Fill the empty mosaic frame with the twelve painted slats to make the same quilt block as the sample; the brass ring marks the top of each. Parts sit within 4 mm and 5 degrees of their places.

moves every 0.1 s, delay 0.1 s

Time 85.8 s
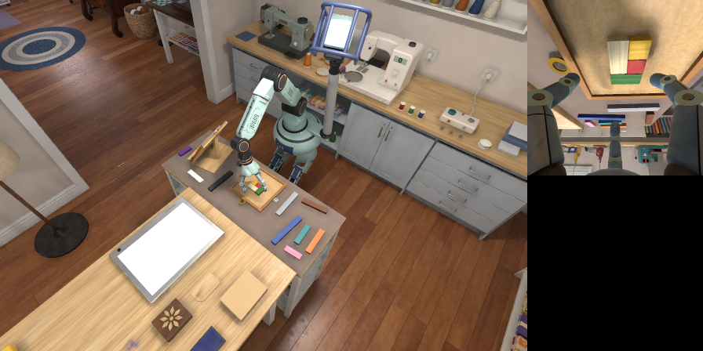C552 R491799472529591470594479525112t500435647i556532647m445531647e514696553

R452469502500521500500
R451472504500522500500
R449475506500522500500
R448476508500523500500
R450479509500523501500
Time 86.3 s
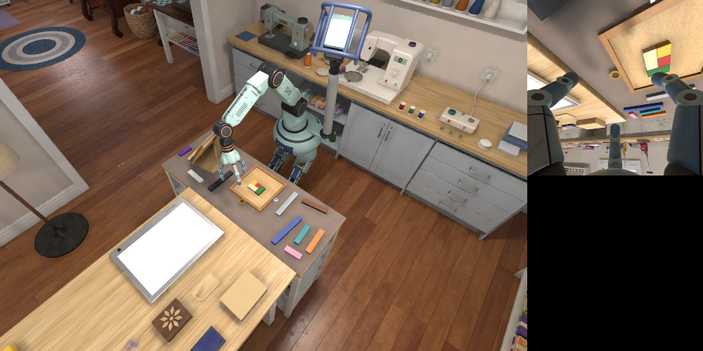C552 R465785474516591461597478490114t500435647i556532647m444532646e511696557

R451481511500523501500
R450483514500524500500
R449484516499525500500
R451486517500525501500
R453489518500526501500
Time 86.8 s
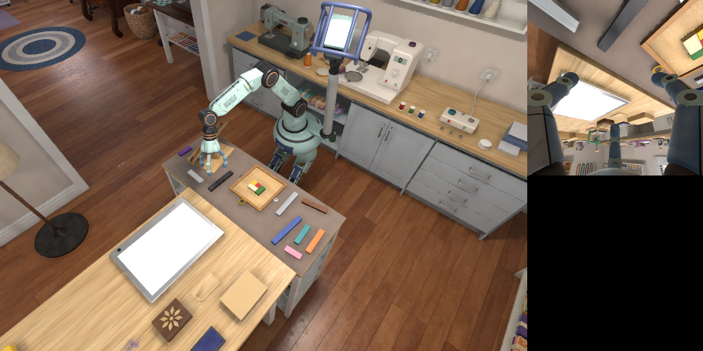C552 R435775482496591458580478444114t500435647i556532647m444532646e504697561

R453491521500527501500
R455493524500527501500
R457496525500528501500
R459499526500528500500
R460501529500529500500
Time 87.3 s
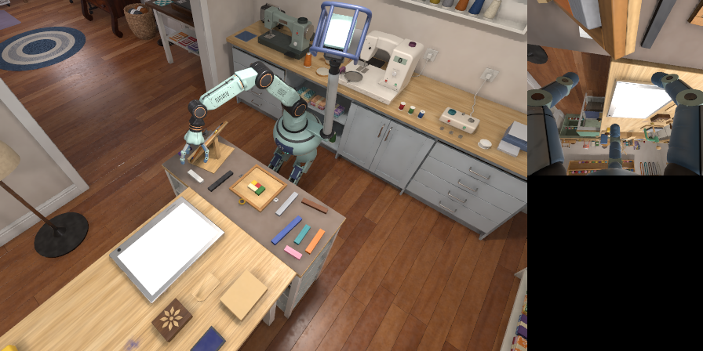C552 R410771496475591466541478412114t500435647i556532647m444532646e498700563

R463503530500529501500
R466507532500530501500
R469510533500531501500
R472514535500531501500
R476516535501531501500
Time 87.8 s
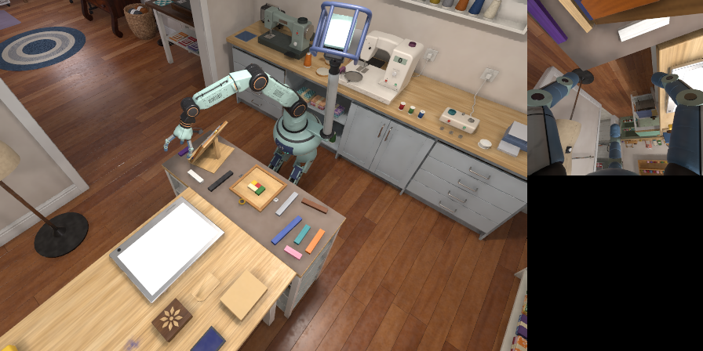C552 R391776514460590484488478403114t500435647i556532647m444532646e492704564

R480520536501532500500
R485522535500531500500
R489526537500532500500
R493527536501531501500
R498530533501531501500
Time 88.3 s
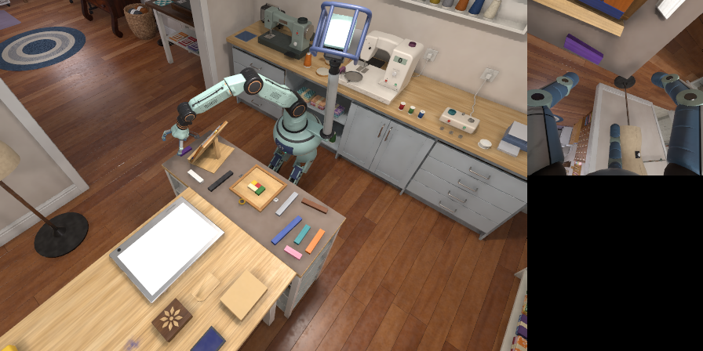C552 R384787533458591507440478423114t500435647i556532647m444532646e487709564

R501530530500531500500
R504528525500529500500
R505521518501524500500
R504514510501518500500
R502507504500511500500
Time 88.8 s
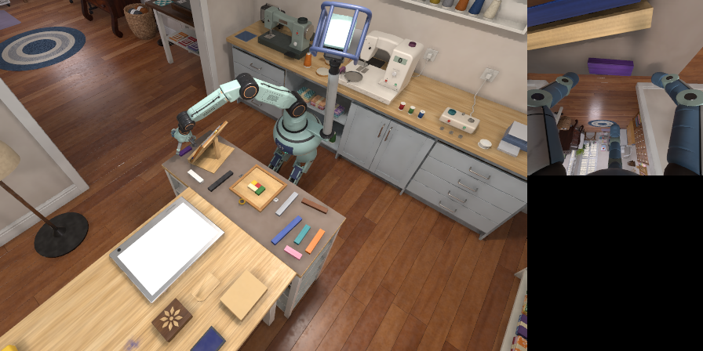C552 R385801547468590529409478465114t500435647i556532647m444532646e481716563

R501503501500505500500
hold
hold
R498501502
R496503505
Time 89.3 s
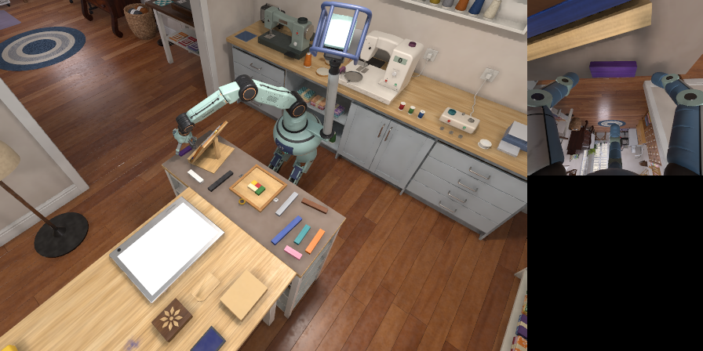C552 R385802548469590530408478469114t500435647i556532647m444532646e480718563

R494509508500499500500
R492515509
R494519508
R496520505500499500500
R498517503
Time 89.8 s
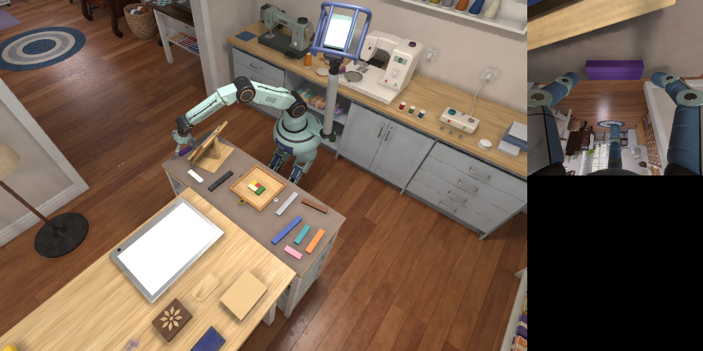C552 R382810552469590530408479467114t500435647i556532647m444532646e477721564

R499512501
R500506500
hold
hold
Rt500508500i495497500m506497500
Rt500514500i489494500m511494500
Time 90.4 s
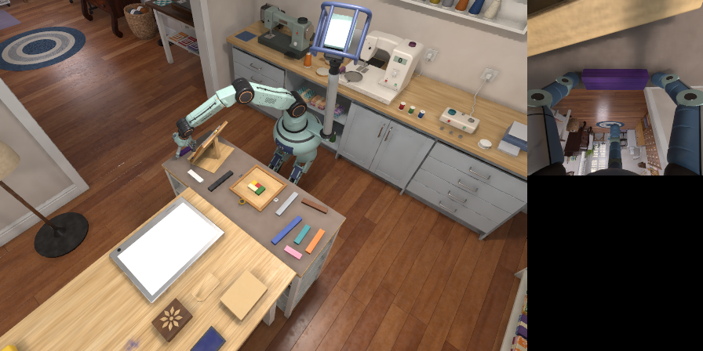C552 R382813552468590530408479467113t500435647i556532647m444532646e476723564

Ri489494500m511494500
Ri491495500m505497500
Rt500491500i501500500m505497500
Rt500495500i497496500
Rt500501500i494495500m507496500
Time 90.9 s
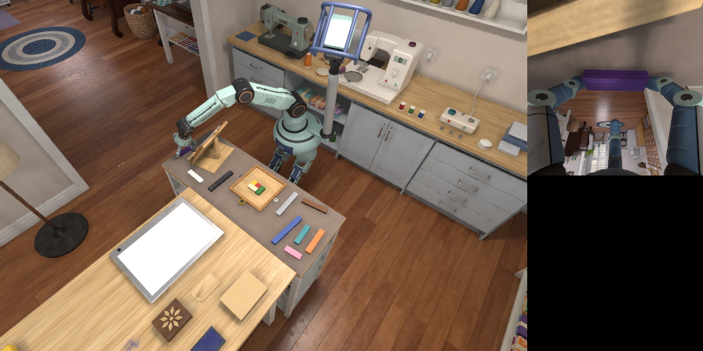C552 R382813552468590530408479467094t500441647i548528647m456526646e476723564

Rt500508500i490494500m508495500
Rt500509499i490494499m508495499
Ri491493499m506496499
R500499500i492491499
R501494500t500507500i494490499
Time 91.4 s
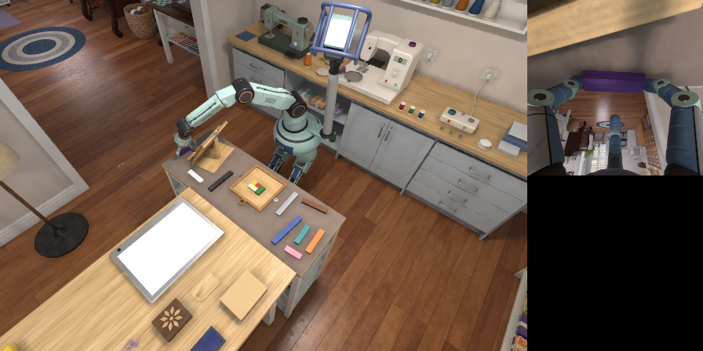C552 R382813552468590530408479467082t500443646i542528646m466519646e476723564

R502487498m501500500
R505474494
R508461489500499500500
R513449484500495500500
R517444480500492500500
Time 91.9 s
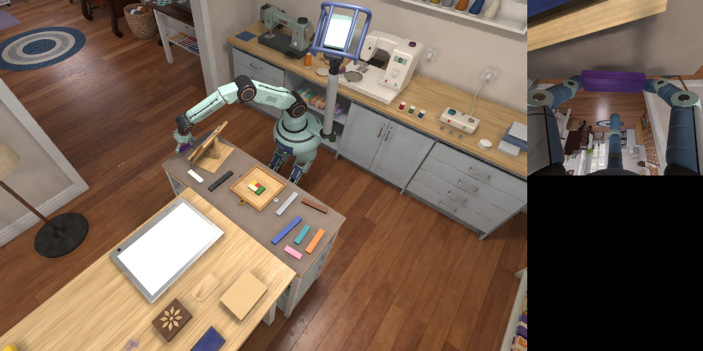C552 R384802550468590529408478466081t500443646i543527646m467519645e480717564

R520442477500490500500
R522445475500489499500
R525447473500488499500i494490499
R527451472500487500500
R531455470500485500500
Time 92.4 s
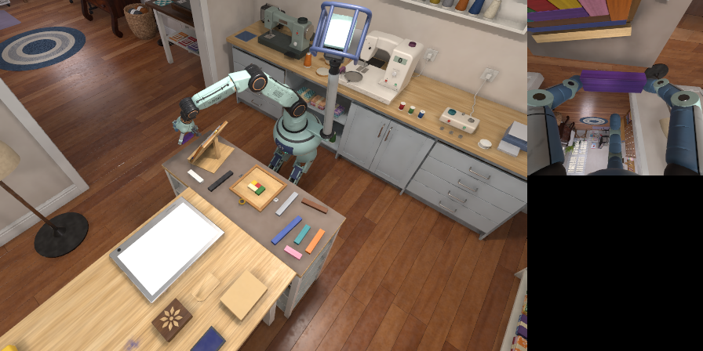C552 R395772536463590522417478449081t500443646i543527646m467519645e494703564

R535460468500484500500
R538469468500482499500
R541477467500481499500
R546488467500480500500
R548499469500480500500
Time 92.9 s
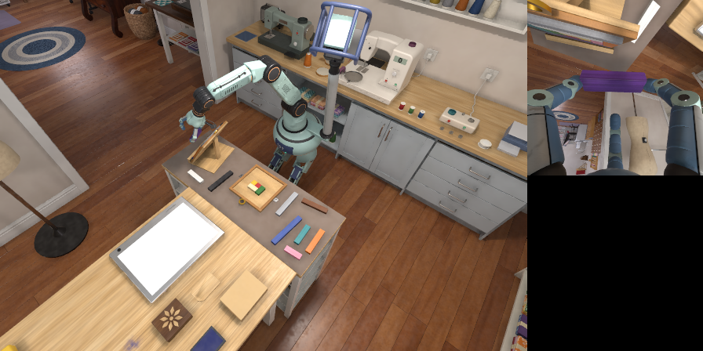C552 R417752517457590508440478423081t500443646i543527646m467519645e513690567

R550509470500479499500
R550517473500480499500
R549524476500481499500
R548529479499482499500
R549533480499482499500
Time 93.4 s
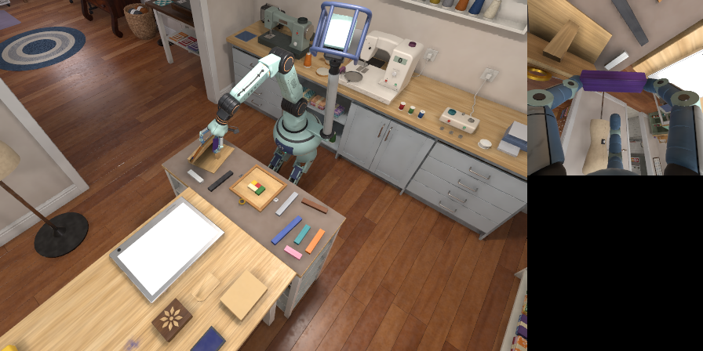C552 R444760501457590492472479406081t500443646i543527646m467519645e526684572

R548536482500483499500
R548538484500484499500
R547538485500485499500i495490499
R548539486500485499500
R547540487500485499500
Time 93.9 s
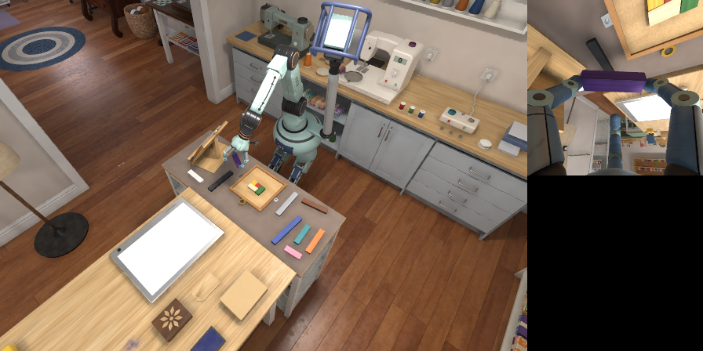C552 R470780492461590480502479402082t500443646i544527646m467519645e530683573

R547541488500484499500
R545539489499485499500
R539534491500486499500
R532528494500487499500
R521519496500490499500
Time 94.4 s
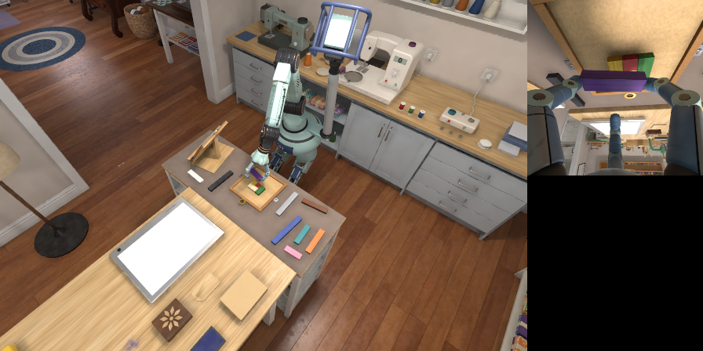C552 R494800486469590470529479406082t500443646i544527646m467519645e531685566

R511512498499493499500
R504506500
R501501500500499500500
R500499500
hold
